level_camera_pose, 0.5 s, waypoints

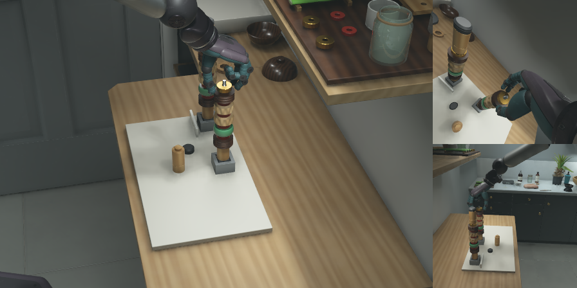R 22 827 1251, -2 100 -2, 88 2 47, 41, tips 15 19 124, 24 74 125, 6 75 125, -10 41 65, -21 39 59. Base. Camera 1061, 0 62 79, 100 -1 0
R506707563498600498588502547041t500500500i500500500m500500500r500500500l500500500 B500500500

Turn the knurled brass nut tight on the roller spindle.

R506706562500600500508500600041
